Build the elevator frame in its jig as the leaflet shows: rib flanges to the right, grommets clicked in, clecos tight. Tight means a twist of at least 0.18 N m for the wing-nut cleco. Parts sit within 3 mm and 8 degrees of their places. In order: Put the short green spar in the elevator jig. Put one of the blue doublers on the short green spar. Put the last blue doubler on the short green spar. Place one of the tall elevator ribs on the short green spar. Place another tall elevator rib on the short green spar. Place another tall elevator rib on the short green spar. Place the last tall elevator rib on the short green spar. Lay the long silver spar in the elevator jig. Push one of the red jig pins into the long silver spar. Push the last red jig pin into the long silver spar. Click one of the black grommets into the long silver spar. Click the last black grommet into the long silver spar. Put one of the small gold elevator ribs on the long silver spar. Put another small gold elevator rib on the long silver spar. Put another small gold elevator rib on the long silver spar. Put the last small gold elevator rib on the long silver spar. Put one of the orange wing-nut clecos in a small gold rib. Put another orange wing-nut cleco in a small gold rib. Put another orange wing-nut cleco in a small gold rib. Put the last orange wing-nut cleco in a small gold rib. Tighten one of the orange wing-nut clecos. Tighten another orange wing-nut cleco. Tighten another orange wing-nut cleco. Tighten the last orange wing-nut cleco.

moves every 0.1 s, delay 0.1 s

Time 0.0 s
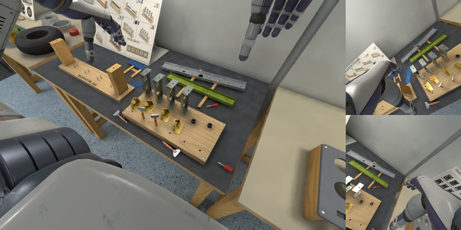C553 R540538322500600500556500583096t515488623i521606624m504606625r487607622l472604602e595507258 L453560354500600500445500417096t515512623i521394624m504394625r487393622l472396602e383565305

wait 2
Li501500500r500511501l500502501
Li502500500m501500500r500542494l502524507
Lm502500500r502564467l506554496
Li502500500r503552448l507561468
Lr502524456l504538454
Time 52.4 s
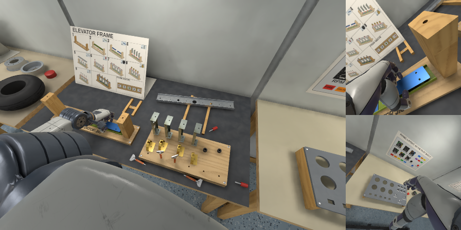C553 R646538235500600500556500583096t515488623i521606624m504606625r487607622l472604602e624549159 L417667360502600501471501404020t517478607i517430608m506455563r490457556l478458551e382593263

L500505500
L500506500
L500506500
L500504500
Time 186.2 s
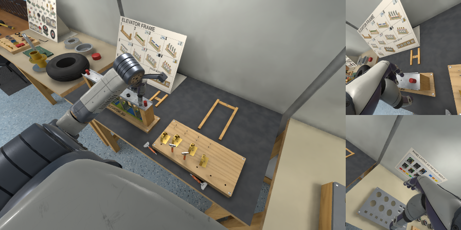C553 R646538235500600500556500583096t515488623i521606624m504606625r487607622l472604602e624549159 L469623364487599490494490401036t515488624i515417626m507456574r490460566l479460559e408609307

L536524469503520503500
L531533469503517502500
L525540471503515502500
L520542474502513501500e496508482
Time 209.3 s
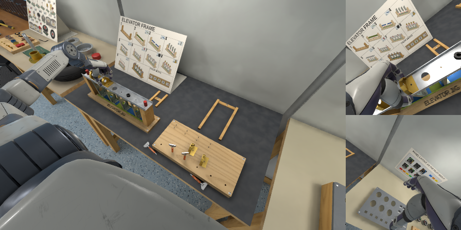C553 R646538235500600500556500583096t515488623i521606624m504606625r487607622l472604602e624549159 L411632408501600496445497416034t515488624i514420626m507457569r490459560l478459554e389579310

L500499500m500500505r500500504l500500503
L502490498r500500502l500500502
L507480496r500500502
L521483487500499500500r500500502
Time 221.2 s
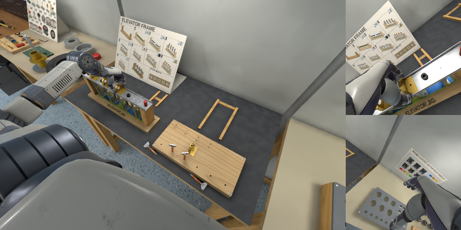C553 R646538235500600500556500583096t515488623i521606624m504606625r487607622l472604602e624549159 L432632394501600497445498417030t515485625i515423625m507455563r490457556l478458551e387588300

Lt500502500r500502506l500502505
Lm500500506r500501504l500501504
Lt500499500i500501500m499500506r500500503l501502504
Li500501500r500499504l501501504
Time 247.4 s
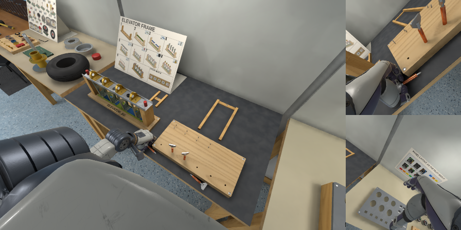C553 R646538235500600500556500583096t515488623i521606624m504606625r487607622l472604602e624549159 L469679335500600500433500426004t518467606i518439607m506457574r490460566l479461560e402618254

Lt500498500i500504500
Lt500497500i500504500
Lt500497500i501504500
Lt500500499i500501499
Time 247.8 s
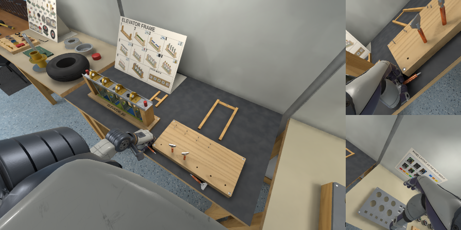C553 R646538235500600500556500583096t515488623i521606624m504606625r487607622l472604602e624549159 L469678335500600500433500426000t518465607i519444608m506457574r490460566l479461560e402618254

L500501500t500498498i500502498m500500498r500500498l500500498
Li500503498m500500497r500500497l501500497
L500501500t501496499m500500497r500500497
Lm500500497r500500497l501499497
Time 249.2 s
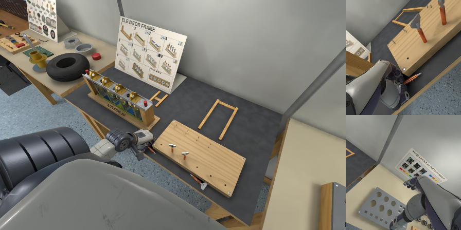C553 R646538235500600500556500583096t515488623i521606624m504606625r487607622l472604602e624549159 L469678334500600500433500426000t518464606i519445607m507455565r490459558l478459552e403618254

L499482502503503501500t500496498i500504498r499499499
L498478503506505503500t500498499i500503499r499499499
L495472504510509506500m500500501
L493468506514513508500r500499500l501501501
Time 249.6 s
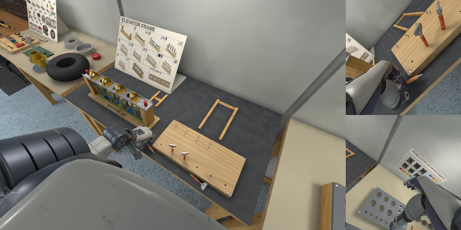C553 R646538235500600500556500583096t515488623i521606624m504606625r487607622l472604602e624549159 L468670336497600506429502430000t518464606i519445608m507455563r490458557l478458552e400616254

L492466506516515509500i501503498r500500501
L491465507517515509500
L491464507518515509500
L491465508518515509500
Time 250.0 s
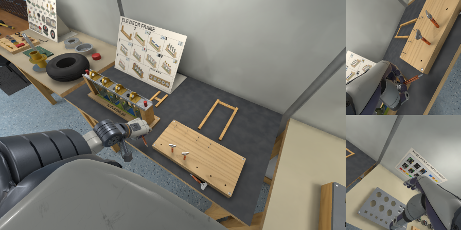C553 R646538235500600500556500583096t515488623i521606624m504606625r487607622l472604602e624549159 L464655339488594531415506448000t518464606i519445608m507455564r490458558l479459553e391607256

L491466509518515508500m500500501
L491467511518515507500
L490468512519516506500
L490469514520516505500e486470497
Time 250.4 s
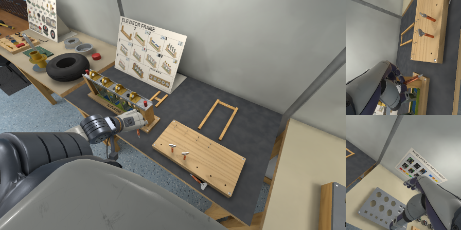C553 R646538235500600500556500583096t515488623i521606624m504606625r487607622l472604602e624549159 L460640345488580558405507471000t518464606i519445608m507455565r490458558l479459553e382594257

L491471515520515503500e490475495
L492474516519514502500t501497499e491476499
L493480514515512501500t501496498i501504497m500500499r500499499l500500499e494483500
L495486511511509500500t501497499i500503498e499495497
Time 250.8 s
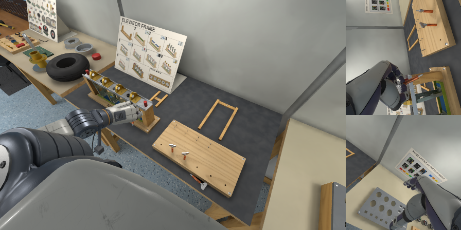C553 R646538235500600500556500583096t515488623i521606624m504606625r487607622l472604602e624549159 L457627352500560580400507495000t518464606i519445608m507455565r490458558l479459553e377582257

L495489510510507500500e501501495
L496488510510507500500l500500501e501501497
L496490510509506500500m500500501r500500501e501504497
L496491511509506500500e505512497
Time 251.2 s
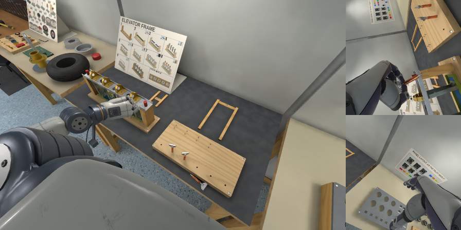C553 R646538235500600500556500583096t515488623i521606624m504606625r487607622l472604602e624549159 L456622356509549587400507506000t518464606i519446607m507455564r490457557l478459552e377580256

L497492511509507500500e512528490
L498491511509507499500e519540488
L498491512510508499500e524545491
L498491519514511498500
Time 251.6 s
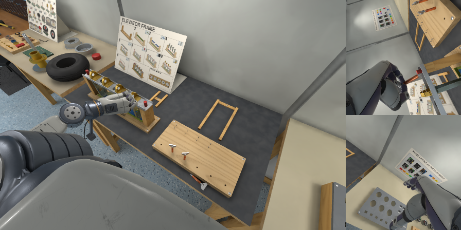C553 R646538235500600500556500583096t515488623i521606624m504606625r487607622l472604602e624549159 L455618361518537591402506517000t518464606i519445607m507455565r490457558l478459553e381590252

L500493526517514497500
L502498530518515496500
L504503530517514496500e533538533
L506507526513511496500e533532531
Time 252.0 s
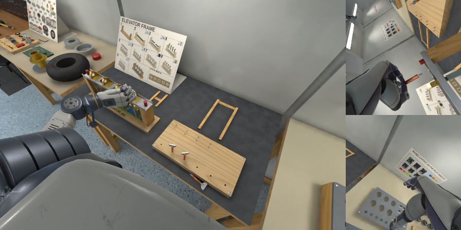C553 R646538235500600500556500583096t515488623i521606624m504606625r487607622l472604602e624549159 L455615372538513592407505538000t518464606i519445607m507455565r490457558l478459553e395611258

L507508519509507497500e529524525
L505505509504504499500e517513514
L502501502e505504505
hold
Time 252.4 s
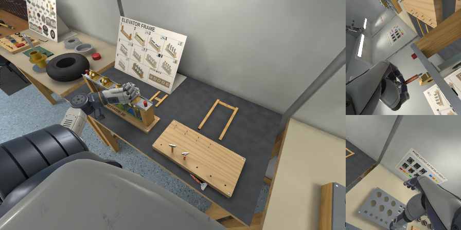C553 R646538235500600500556500583096t515488623i521606624m504606625r487607622l472604602e623549159 L458617378547501588412503547000t518464606i519445607m507455565r490457558l478459553e406622268

hold
hold
hold
L499501501
L497502502500500499500
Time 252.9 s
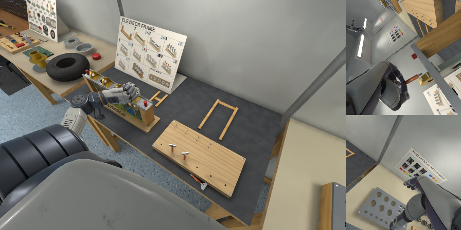C553 R646538235500600500556500583096t515488623i521606624m504606625r487607622l472604602e624549159 L458617378547501588412503547000t518464606i519445607m507455565r490457558l478459553e406622268

L496503503500500498500
L496503503500500498500e507505502
L497503503e509506502
L499504502500500499500e509506501
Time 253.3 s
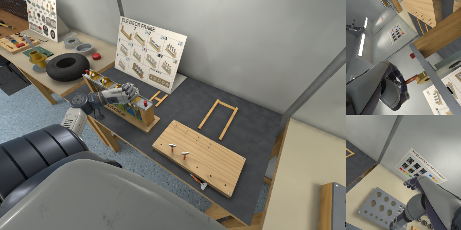C553 R646538235500600500556500583096t515488623i521606624m504606625r487607622l472604602e624549159 L457618380547500588412505547000t518464606i519445607m507455565r490457558l478459553e408623269

L500506501e508505500
L500506500e506504500
L500505500
L500505500
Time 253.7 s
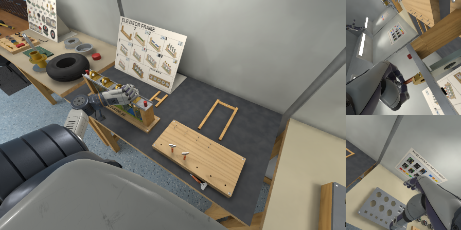C553 R646538235500600500556500583096t515488623i521606624m504606625r487607622l472604602e624549159 L456620380547500588412506547000t518464606i519445607m507455565r490457558l478459553e411625270

L500505500
L500505500
L500505500
hold
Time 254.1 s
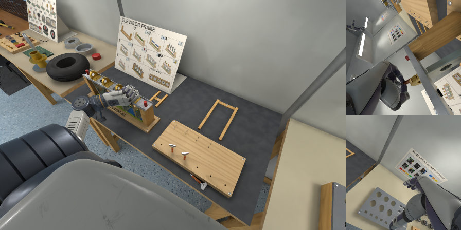C553 R646538235500600500556500583096t515488623i521606624m504606625r487607622l472604602e624549159 L456622380547500588412506547000t518464606i519445607m507455565r490457558l478459553e412626269

L500502500
hold
L500502500
hold
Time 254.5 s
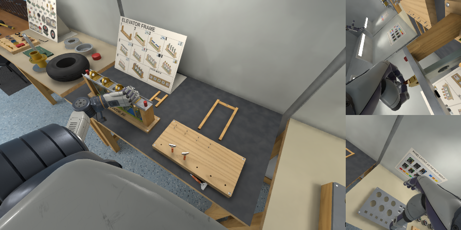C553 R646538235500600500556500583096t515488623i521606624m504606625r487607622l472604602e624549159 L456623380547500588412506547000t518464606i519445607m507455565r490457558l478459553e413626269

L500500500
Lt500496498
Lr500500499
Lm500500499l501500499
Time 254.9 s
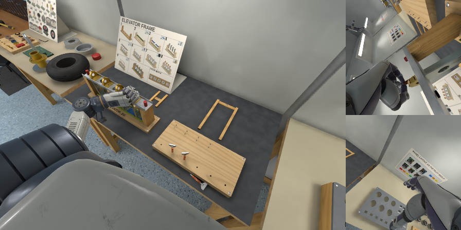C553 R646538235500600500556500583096t515488623i521606624m504606625r487607622l472604602e624549159 L456623380547500588412506547000t518464606i519445607m507455565r490457558l478459553e413626269

hold
hold
hold
L501499500
L501497500m500500501l500500501
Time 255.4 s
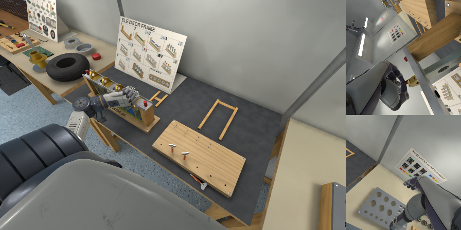C553 R646538235500600500556500583096t515488623i521606624m504606625r487607622l472604602e624549159 L456623380547500588412506547000t518464606i519445607m507455564r490457557l479459552e413626269

L501498500
L501500500
L501501500
L501501501
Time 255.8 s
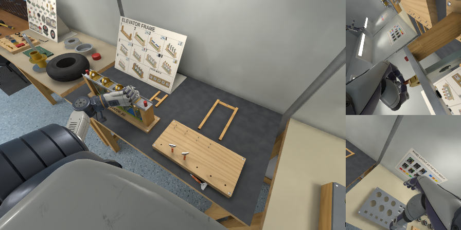C553 R646538235500600500556500583096t515488623i521606624m504606625r487607622l472604602e624549159 L457622380547500588412506547000t518464606i519445607m507456565r490457557l478459553e413626269

L501502501
L500502500
hold
L500502500
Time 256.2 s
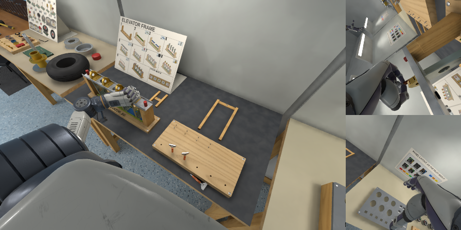C553 R646538235500600500556500583096t515488623i521606624m504606625r487607622l472604602e624549159 L457623380547500588412506547000t518464606i519445607m507456565r490457557l478459553e413626270

L500504500
L500500500i501504498
Li501505498m500500499l500500499
Lt502496498r500500499l500499499
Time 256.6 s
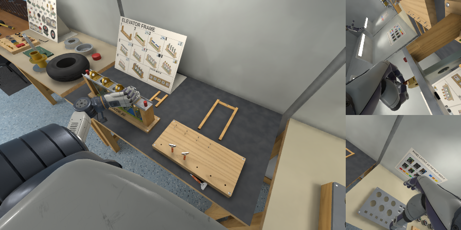C553 R646538235500600500556500583096t515488623i521606624m504606625r487607622l472604602e624549159 L457623380547500588412506547000t517464606i519445607m507456565r490457557l478459553e413626270

Lm500500498
Ll500499499
hold
Lt501497499i501503499
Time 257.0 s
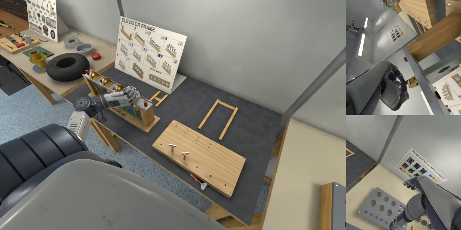C553 R646538235500600500556500583096t515488623i521606624m504606625r487607622l472604602e624549159 L457623380547500588412506547000t518464606i519446608m507456563r490457557l478458551e413626270

L500497500m500500501
L500492500i500503498r500500501l501501501
L500489500
L500488500
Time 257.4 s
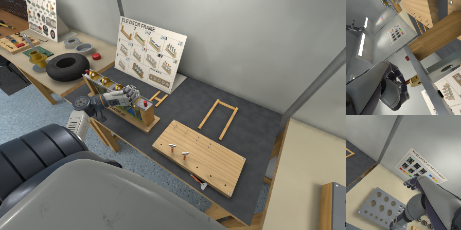C553 R646538235500600500556500583096t515488623i521606624m504606625r487607622l472604602e624549159 L457621380547500588412506547000t518464606i519446608m507456564r490457557l478459552e413626269

L500488500
L500489500
L500493500
hold
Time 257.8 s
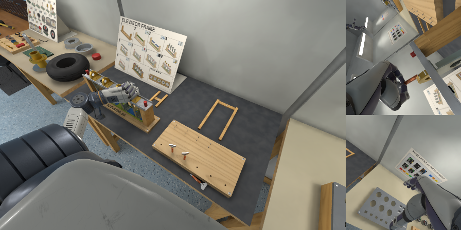C553 R646538235500600500556500583096t515488623i521606624m504606625r487607622l472604602e624549159 L457616380547500588412505547000t518464606i519446607m507456564r490457558l478459552e411625270

Lt500496498m500500501
hold
Li501504498
L499501499t501495498m500500499r500500499
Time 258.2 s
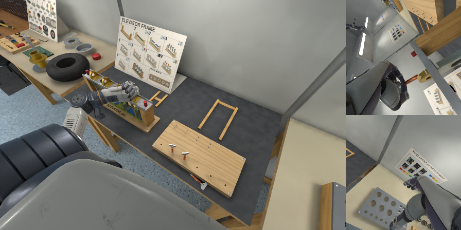C553 R646538235500600500556500583096t515488623i521606624m504606625r487607622l472604602e624549159 L457616380547500588412506547000t518464606i519446607m507456565r490457558l478459552e411625270

L498503499l500499499
L497505498501500499500
L498505498
L499505499501500500500
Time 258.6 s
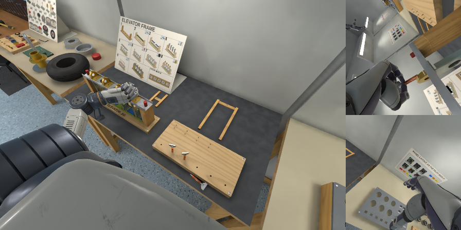C553 R646538235500600500556500583096t515488623i521606624m504606625r487607622l472604602e624549159 L456618379547499588412506547000t518464606i519446608m507456564r490458557l478458551e412625269

L500506500
L500506500
L500506500
L500505500
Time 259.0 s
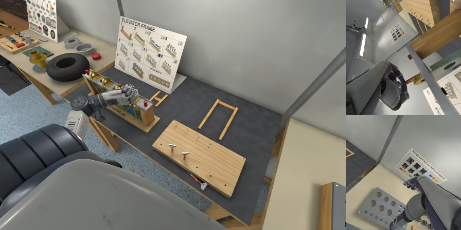C553 R646538235500600500556500583096t515488623i521606624m504606625r487607622l472604602e624549159 L456620379547498588412505547000t518464606i519446608m507456564r490458557l478458551e413626269

L500505500
L500505500
L500504500
L500503500
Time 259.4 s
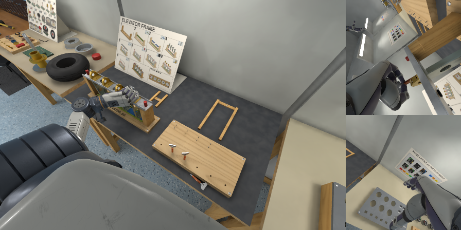C553 R646538235500600500556500583096t515488623i521606624m504606625r487607622l472604602e624549159 L456622379547498588412506547000t518464606i519446608m507456564r490458557l478458551e414627269

L500502500
L500502500
hold
L500501500
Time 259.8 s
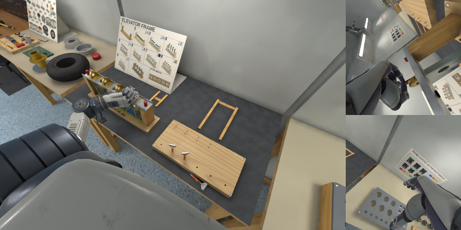C553 R646538235500600500556500583096t515488623i521606624m504606625r487607622l472604602e624549159 L456623379547499588412506547000t518464606i519446608m507456564r490458557l478458551e414627269

L500502500
L500504500
L500506500
L500505500e506503501
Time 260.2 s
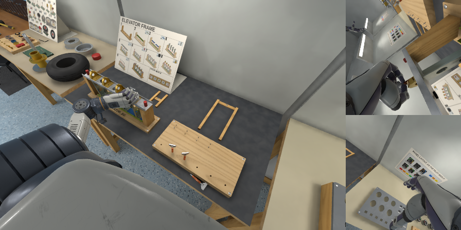C553 R646538235500600500556500583096t515488623i521606624m504606625r487607622l472604602e624549159 L456624379547499588412506547000t518464606i519446608m507456564r490458557l478458551e415627269

L500503500
hold
R500500500 L500500500t501497499m500499499
hold
Lm500500501
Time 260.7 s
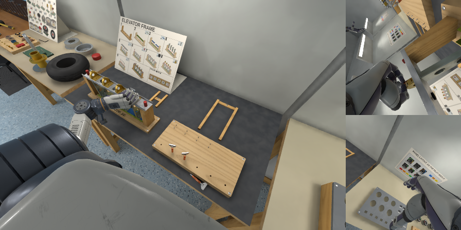C553 R646538235500600500556500583096t515488623i521606624m504606625r487607622l472604602e624549159 L456625379547499588412506547000t518464606i519446608m507455563r490458557l478458551e416628269

Ll500501501
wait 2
Li500503499
Lt500499500i500501500
Lt500501500i500499500
Lt500503500i500497500
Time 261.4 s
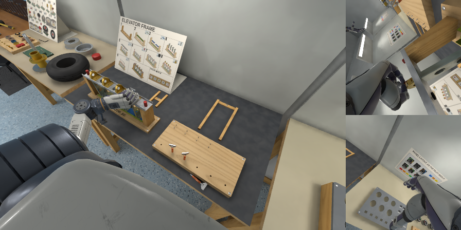C553 R646538235500600500556500583096t515488623i521606624m504606625r487607622l472604602e624549159 L456625379547499588412505547000t518464607i519446608m507455564r490458557l478459552e416628269

Lt501506501i500495499
Lt500510500i499489499m500501504r500501502l500500502
Lt500510500i499491500m500501507r500502506l501502503
Lt499508499m500501507l501502505
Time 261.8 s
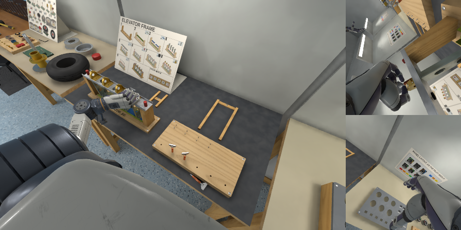C553 R646538235500600500556500583096t515488623i521606624m504606625r487607622l472604602e624549159 L456625379547499588412505547007t518470607i519440607m507456565r490458557l478459552e416628269

Lm499500505l501501504
Lm499500503r500500502l500500503
Lt500499500r500500502
Lt500497500m500500501r500500502l500500502
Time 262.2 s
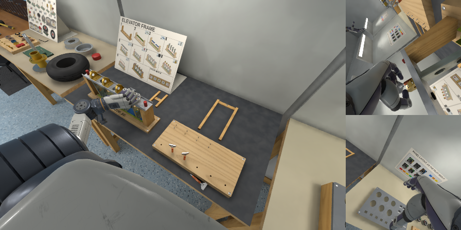C553 R646538235500600500556500583096t515488623i521606624m504606625r487607622l472604602e624549159 L456625379547499588412505547017t517478606i518434608m506457573r490459563l479461557e416628269

Lt500496500r500500502
Lr500500502
Lm500500501
hold
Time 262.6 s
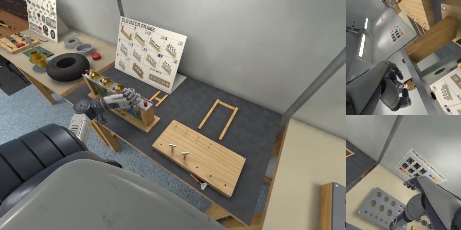C553 R646538235500600500556500583096t515488623i521606624m504606625r487607622l472604602e624549159 L456625379547499588412505547014t517474606i518434608m506457574r490460565l478461559e416628269

hold
L496500492
L492498485
L492489485t500499500
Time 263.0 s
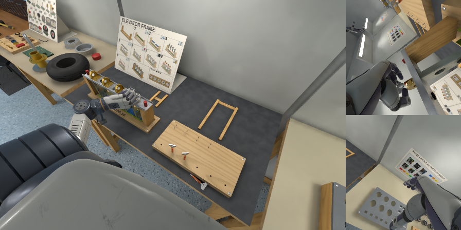C553 R646538235500600500556500583096t515488623i521606624m504606625r487607622l472604602e624549159 L455625378547499588412505547013t517473606i518434608m506457574r490460566l478461559e416628268

L495479490
L498477495
L499480499
L500488501
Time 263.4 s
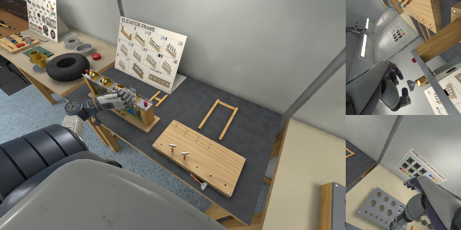C553 R646538235500600500556500583096t515488623i521606624m504606625r487607622l472604602e624549159 L453618374546499589412505546012t517472606i518434608m506457574r490460566l478461559e414627264

hold
hold
hold
hold
Lt501502504i499496506
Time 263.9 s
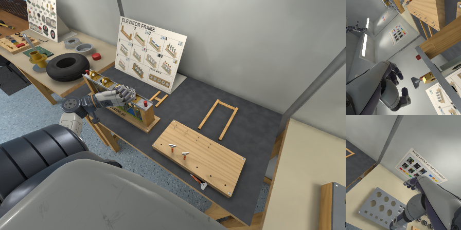C553 R646538235500600500556500583096t515488623i521606624m504606625r487607622l472604602e624549159 L453615374547499588412505547012t517472606i518434608m506457574r490460566l478461559e413626264

Lt501512514i497484515
Lt500527518i497470516
Lt498532513i498467509
Lt498528503i500478501
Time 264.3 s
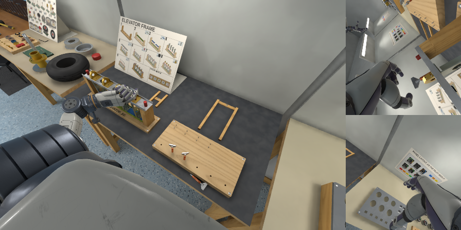C553 R646538235500600500556500583096t515488623i521606624m504606625r487607622l472604602e624549159 L453615374547499588412506547042t518491623i514410625m506457574r490460566l478461559e413626264

hold
Lt499507498
hold
L501500498
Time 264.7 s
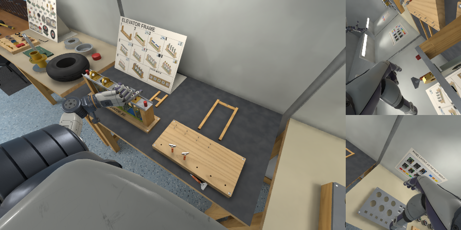C553 R646538235500600500556500583096t515488623i521606624m504606625r487607622l472604602e624549159 L453615374547499588412506547071t515512623i515395624m506457574r490460566l478461559e413626264

L506502490497501502500
L513504481493502504500t500489502i500505502e489492484
L520505472489503506500t500483502i500511502
L526507465487503508500t500484501i500511501
